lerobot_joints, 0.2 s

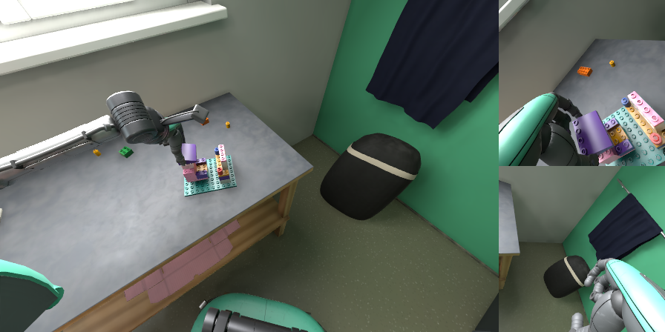R joints 63 113 -17 138 103 -71 41, 380 -298 355, 1 0 -100, 100 0 1, 28, tips 16 17 107, 16 76 108, 7 43 74, -10 40 66, -22 40 59. L joints 42 71 -38 131 38 -85 74, 479 285 127, 0 0 -100, -92 -40 0, 38, tips 15 -11 124, 15 -84 126, 6 -45 63, -10 -43 56, -22 -42 50. Torso joints 172. Base. Head 12 40. Camera 175 18 507, 59 16 -79, 20 -98 -5
{"right_j1.pos": 62.5, "right_j2.pos": 112.8, "right_j3.pos": -17.1, "right_j4.pos": 138.4, "right_j5.pos": 102.7, "right_j6.pos": -71.4, "right_j7.pos": 40.5, "right_grip.pos": 29, "right_thumb_x.pos": 16.0, "right_thumb_y.pos": 17.2, "right_thumb_z.pos": 106.7, "right_index_x.pos": 16.3, "right_index_y.pos": 76.1, "right_index_z.pos": 107.7, "right_middle_x.pos": 6.6, "right_middle_y.pos": 43.4, "right_middle_z.pos": 74.2, "right_ring_x.pos": -9.7, "right_ring_y.pos": 40.1, "right_ring_z.pos": 66.1, "right_little_x.pos": -21.7, "right_little_y.pos": 39.6, "right_little_z.pos": 59.2, "left_j1.pos": 42.4, "left_j2.pos": 71.4, "left_j3.pos": -37.9, "left_j4.pos": 131.1, "left_j5.pos": 37.9, "left_j6.pos": -85.1, "left_j7.pos": 74.0, "left_grip.pos": 40, "left_thumb_x.pos": 15.1, "left_thumb_y.pos": -11.1, "left_thumb_z.pos": 124.4, "left_index_x.pos": 15.1, "left_index_y.pos": -83.6, "left_index_z.pos": 125.5, "left_middle_x.pos": 6.2, "left_middle_y.pos": -44.8, "left_middle_z.pos": 62.8, "left_ring_x.pos": -10.4, "left_ring_y.pos": -42.6, "left_ring_z.pos": 55.6, "left_little_x.pos": -22.0, "left_little_y.pos": -41.9, "left_little_z.pos": 50.5, "t1.pos": 172.5, "forward.pos": 0.0, "left.pos": 0.0, "turn_left.pos": 0.0, "pan.pos": 12.0, "tilt.pos": 39.9}

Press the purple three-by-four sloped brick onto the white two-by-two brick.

{"right_j1.pos": 62.5, "right_j2.pos": 112.7, "right_j3.pos": -17.0, "right_j4.pos": 138.4, "right_j5.pos": 102.7, "right_j6.pos": -71.4, "right_j7.pos": 40.6, "right_grip.pos": 29, "right_thumb_x.pos": 15.3, "right_thumb_y.pos": 16.7, "right_thumb_z.pos": 106.7, "right_index_x.pos": 16.3, "right_index_y.pos": 75.7, "right_index_z.pos": 107.7, "right_middle_x.pos": 6.6, "right_middle_y.pos": 43.1, "right_middle_z.pos": 73.6, "right_ring_x.pos": -9.7, "right_ring_y.pos": 40.1, "right_ring_z.pos": 65.9, "right_little_x.pos": -21.5, "right_little_y.pos": 39.6, "right_little_z.pos": 59.2, "left_j1.pos": 42.0, "left_j2.pos": 71.3, "left_j3.pos": -38.1, "left_j4.pos": 130.8, "left_j5.pos": 37.5, "left_j6.pos": -84.6, "left_j7.pos": 74.0, "left_grip.pos": 24, "left_thumb_x.pos": 16.4, "left_thumb_y.pos": -34.8, "left_thumb_z.pos": 120.6, "left_index_x.pos": 16.9, "left_index_y.pos": -60.6, "left_index_z.pos": 122.5, "left_middle_x.pos": 6.2, "left_middle_y.pos": -44.9, "left_middle_z.pos": 62.7, "left_ring_x.pos": -10.7, "left_ring_y.pos": -42.8, "left_ring_z.pos": 55.3, "left_little_x.pos": -21.5, "left_little_y.pos": -41.5, "left_little_z.pos": 50.8, "t1.pos": 172.5, "forward.pos": -0.1, "left.pos": 0.0, "turn_left.pos": 0.0, "pan.pos": 12.0, "tilt.pos": 39.9}
